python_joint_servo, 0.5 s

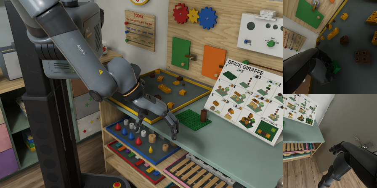R joints 1 146 -42 144 -17 -12 145, 395 -315 986, 0 0 -100, 100 0 0, 96, tips 17 -13 122, 29 106 123, 6 107 125, -18 107 121. L joints -36 27 -24 122 -28 -96 87, 241 360 749, -28 12 -95, -38 -92 -1, 25, tips 16 -27 123, 25 -68 124, 6 -68 124, -13 -41 59. Torso joints 680. Base. Camera 438 -987 1464, -11 88 -47, 99 12 -1
right.servo_j([0.018, 2.557, -0.733, 2.507, -0.295, -0.205, 2.535])
right.gripper.move(0.096)
right.move_thumb(0.017, -0.013, 0.122)
right.move_index(0.029, 0.106, 0.123)
right.move_middle(0.006, 0.107, 0.125)
right.move_ring(-0.018, 0.107, 0.121)
left.servo_j([-0.623, 0.473, -0.427, 2.127, -0.487, -1.672, 1.526])
left.gripper.move(0.025)
left.move_thumb(0.016, -0.027, 0.123)
left.move_index(0.025, -0.068, 0.124)
left.move_middle(0.006, -0.068, 0.124)
left.move_ring(-0.013, -0.041, 0.059)
torso.move(0.680)
base.move(0.000, 0.000, 0.000)

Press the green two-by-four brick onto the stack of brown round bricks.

right.servo_j([0.018, 2.554, -0.735, 2.506, -0.297, -0.206, 2.534])
left.servo_j([-0.362, 0.574, -0.457, 2.198, -0.279, -1.673, 1.155])
left.gripper.move(0.010)
left.move_thumb(0.022, -0.065, 0.106)
left.move_index(0.023, -0.047, 0.117)
left.move_middle(0.006, -0.049, 0.116)
left.move_ring(-0.013, -0.042, 0.056)
